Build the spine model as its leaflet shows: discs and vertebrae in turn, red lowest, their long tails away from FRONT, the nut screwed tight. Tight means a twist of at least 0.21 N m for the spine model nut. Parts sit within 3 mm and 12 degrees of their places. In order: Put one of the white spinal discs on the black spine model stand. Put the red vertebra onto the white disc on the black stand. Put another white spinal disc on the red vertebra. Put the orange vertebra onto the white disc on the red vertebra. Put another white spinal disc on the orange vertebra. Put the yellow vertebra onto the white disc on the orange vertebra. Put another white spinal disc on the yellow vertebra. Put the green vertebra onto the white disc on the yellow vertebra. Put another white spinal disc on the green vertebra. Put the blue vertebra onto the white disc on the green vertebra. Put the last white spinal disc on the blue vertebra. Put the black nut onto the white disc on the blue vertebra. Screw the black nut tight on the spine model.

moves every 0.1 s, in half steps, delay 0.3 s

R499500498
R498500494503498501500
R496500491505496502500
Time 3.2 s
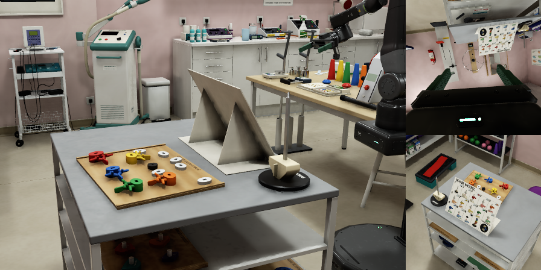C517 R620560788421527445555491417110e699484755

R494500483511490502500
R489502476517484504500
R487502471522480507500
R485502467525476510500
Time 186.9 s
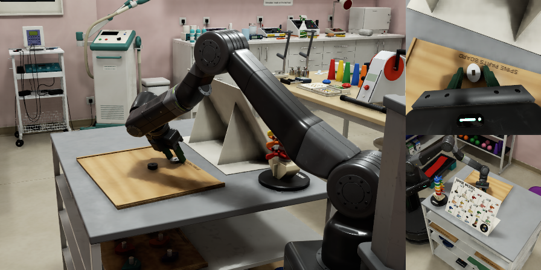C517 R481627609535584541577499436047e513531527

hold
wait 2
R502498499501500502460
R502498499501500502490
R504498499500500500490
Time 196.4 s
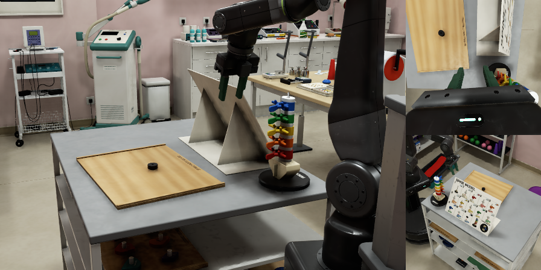C517 R516572574486596525587500549045e571485486

R414544526490496497500
R415546525490496495500
R419552524492496495500
R424558524492498495500
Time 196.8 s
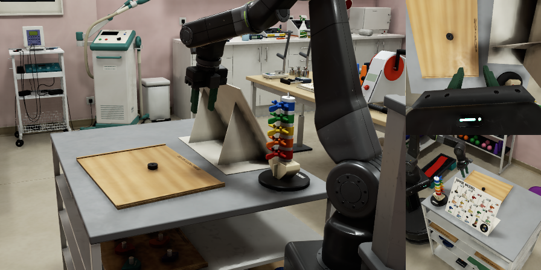C517 R496582580490598517585500553045e554491501

R427564523490498495500
R433568521489498493500
R437570521489498493500
R443572519492498495500
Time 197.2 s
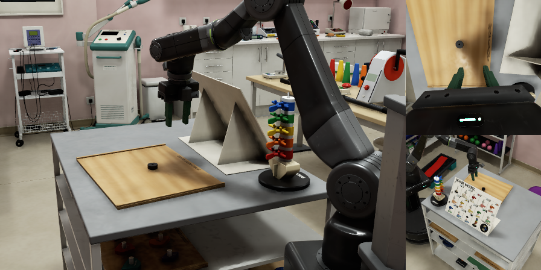C517 R478595586494599509584500555045e536504513

R452568516492498496500
R467552508495500498500
R482536504497500499500
R494520500
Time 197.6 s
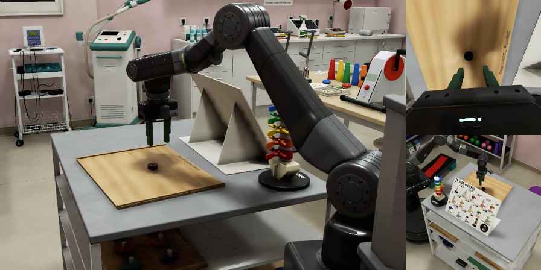C517 R465611590499600501583500556045e522519523

R500510500
hold
hold
hold
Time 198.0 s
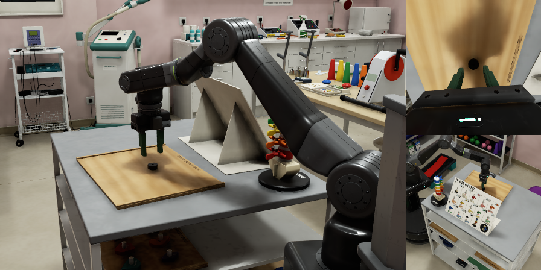C517 R462617591500600500583500556045e518524525

hold
hold
R503496497
hold
R503498497
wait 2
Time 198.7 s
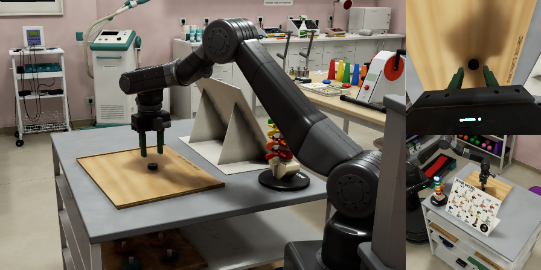C517 R463617591500600500583500556045e519524525

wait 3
R502510499
R502524499
R502540499
R502546499
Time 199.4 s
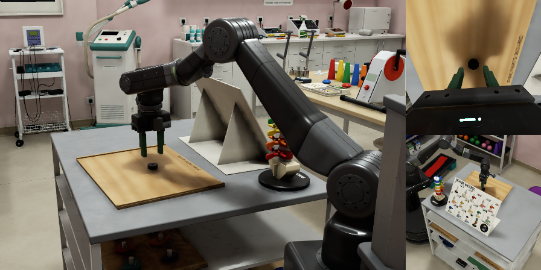C517 R463617591500600500583500556045e518524525

R503536497
R503520497
hold
R502500499
